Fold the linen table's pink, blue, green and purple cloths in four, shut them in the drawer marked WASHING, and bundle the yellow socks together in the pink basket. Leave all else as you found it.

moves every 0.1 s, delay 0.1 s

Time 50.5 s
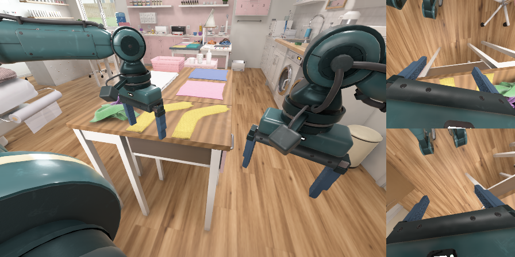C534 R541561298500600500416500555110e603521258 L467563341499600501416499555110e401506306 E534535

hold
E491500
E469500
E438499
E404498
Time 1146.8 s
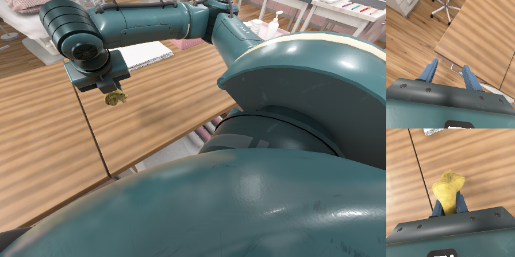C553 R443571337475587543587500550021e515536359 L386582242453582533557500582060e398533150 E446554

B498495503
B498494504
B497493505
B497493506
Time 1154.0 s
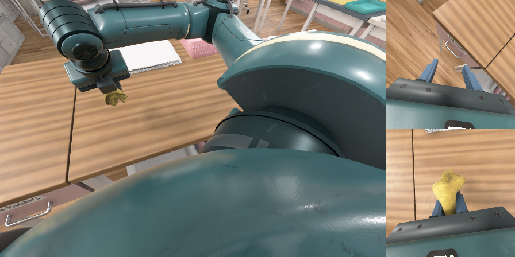C553 R443571337475587543587500550021e515536359 L386582242453582533557500582060e398533150 E446554

B498496503
B498495504
B497494505
B497493505
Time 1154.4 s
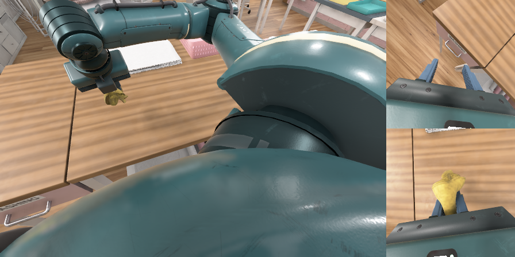C553 R443571337475587543587500550021e515536359 L386582242453582533557500582060e398533150 E446554

B497492506
B496492506
B496491507
B496490507
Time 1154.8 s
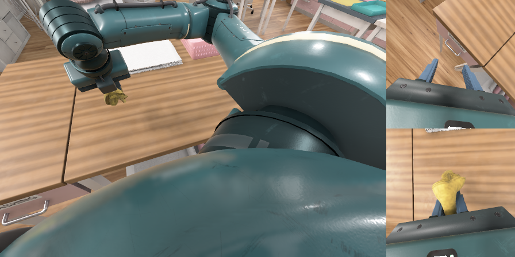C553 R443571337475587543587500550021e515536359 L386582242453582533557500582060e398533150 E446554

B496490508
B496490508
B496491507
B496491507
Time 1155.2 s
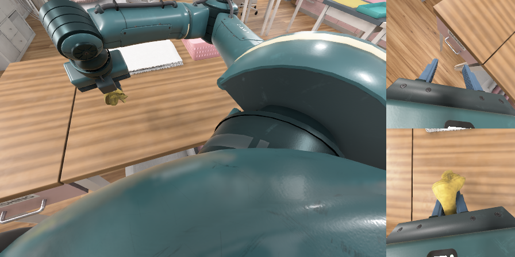C553 R443571337475587543587500550021e515536359 L386582242453582533557500582060e398533150 E446554

B496491507
B496491507
B497492506
B497493505
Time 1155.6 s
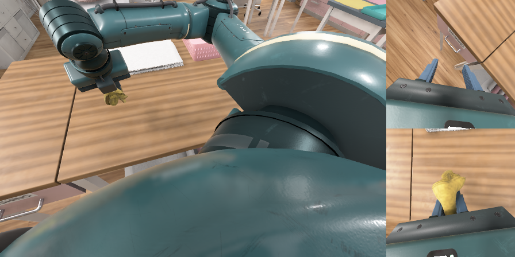C553 R443571337475587543587500550021e515536359 L386582242453582533557500582060e398533150 E446554

B497494504
B498495504
B499496503
B499498502
